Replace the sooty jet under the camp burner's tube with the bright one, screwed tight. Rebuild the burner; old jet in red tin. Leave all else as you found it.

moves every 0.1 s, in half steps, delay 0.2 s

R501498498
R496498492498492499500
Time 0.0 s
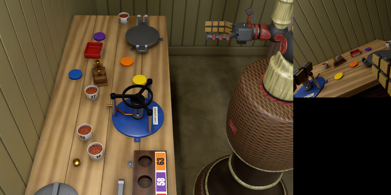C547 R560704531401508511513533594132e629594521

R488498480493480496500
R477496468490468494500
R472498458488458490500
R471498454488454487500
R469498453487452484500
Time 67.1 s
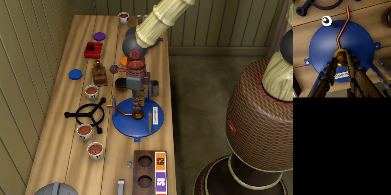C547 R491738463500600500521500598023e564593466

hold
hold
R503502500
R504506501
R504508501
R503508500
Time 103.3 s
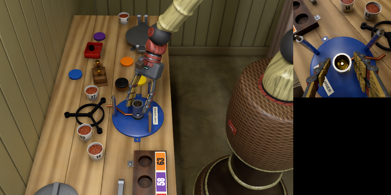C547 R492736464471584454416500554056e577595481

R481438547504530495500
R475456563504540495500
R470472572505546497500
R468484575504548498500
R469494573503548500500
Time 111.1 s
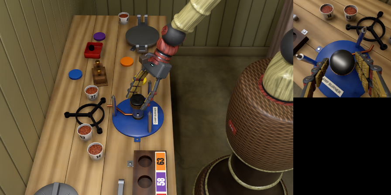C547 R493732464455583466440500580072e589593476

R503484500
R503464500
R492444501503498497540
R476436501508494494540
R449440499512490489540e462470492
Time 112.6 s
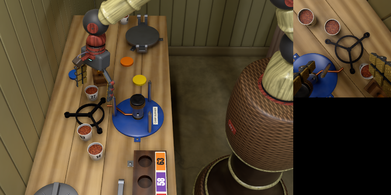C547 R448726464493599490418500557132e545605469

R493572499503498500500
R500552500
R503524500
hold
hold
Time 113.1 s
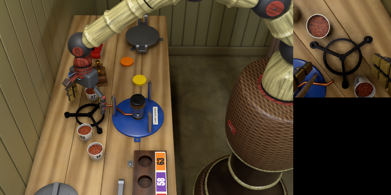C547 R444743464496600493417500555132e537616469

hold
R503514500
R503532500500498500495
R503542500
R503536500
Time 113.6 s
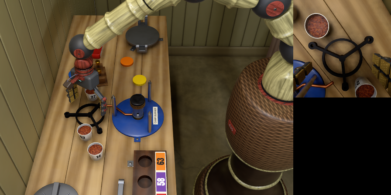C547 R444744464495600493417500555132e536618469

R503526500
R504520501
R503510500
hold
hold
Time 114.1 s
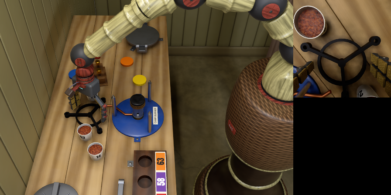C547 R444753464496600493416500555127e534622469

R503494500500500500476
R503496500
hold
hold
hold
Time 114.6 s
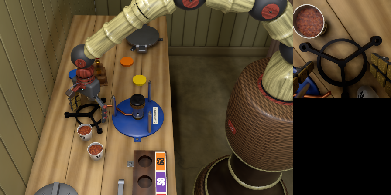C547 R444753464496600493416500555124e533622469

hold
hold
hold
hold
hold
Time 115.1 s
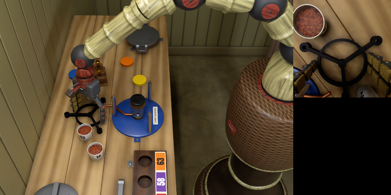C547 R444753464496600493416500555113e533622469

R503468500
R503438500
R504402498
R511386499
R517378499
R521378500
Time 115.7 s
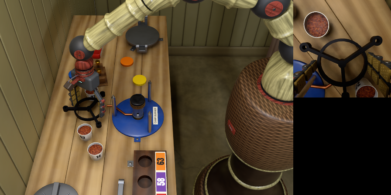C547 R445738464495600493416500555112e539613469

R533384499
R545390499
R567404499
R584420497
R601448499
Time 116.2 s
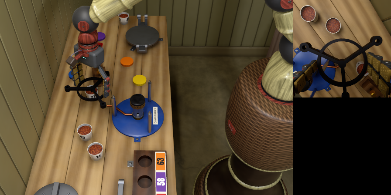C547 R457710464495600493416500555112e553595469

R609472498
R615498498
R609512498
R595532499
R575544501
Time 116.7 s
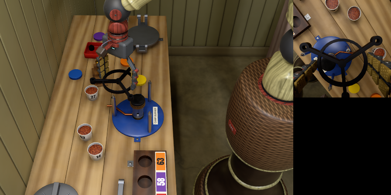C547 R481707463495600493416499555112e573582468

R547550500
R523546501500502500500
R507526501
R504508501500500500500
hold
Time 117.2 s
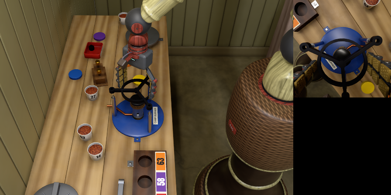C547 R491719463495600493417500556112e575582468

hold
hold
R503498500
R501504498
R503512500
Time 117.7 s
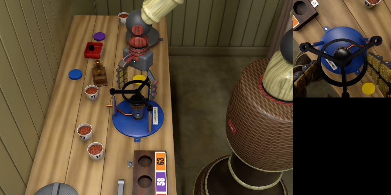C547 R491719463495600493417500555112e575582468

R503516500
R504520501
R502518501
R502510501
hold
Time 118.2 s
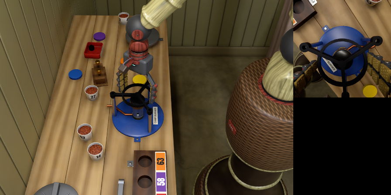C547 R491725463495600493417500555113e572584468

hold
hold
R503498500500500500519
hold
hold
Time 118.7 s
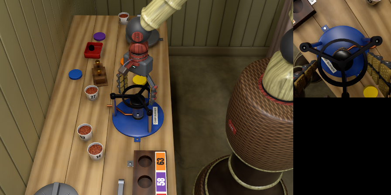C547 R491725463496600493417500555113e572585468

hold
hold
hold
hold
hold
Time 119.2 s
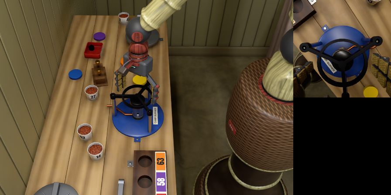C547 R491725463495600493417500555132e572585468

R503484500
R503462500
R507434501496500505500
R520414501491500508500
R533412502482500511500
R544426501473500516500
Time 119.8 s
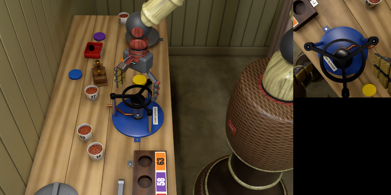C547 R493715462493599490417499555132e580579469

R550448500466500518500
R552464500466500518500
R548472499469500518500
R543478499473500516500
R531484500480500512500
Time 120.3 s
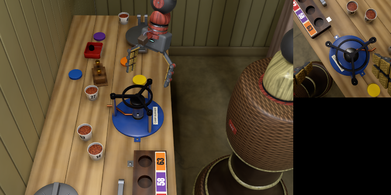C547 R505702462477591466417500555132e601573473

hold
R503496500
R500498500
hold
hold
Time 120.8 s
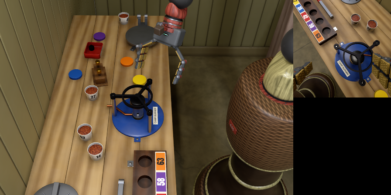C547 R508700462473587458417500555132e606573473

hold
R504496501
R504496501
R503498503
R503498503
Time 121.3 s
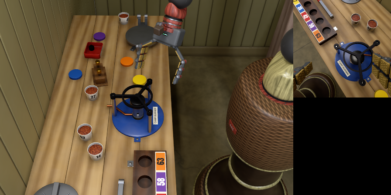C547 R509700463473587459417500555132e606573473

hold
hold
hold
hold
hold
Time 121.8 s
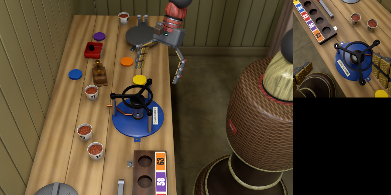C547 R509700463473587459417500555132e606573473

hold
hold
hold
hold
hold
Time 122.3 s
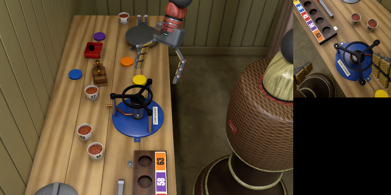C547 R509700463473587459417500555132e606573473

done
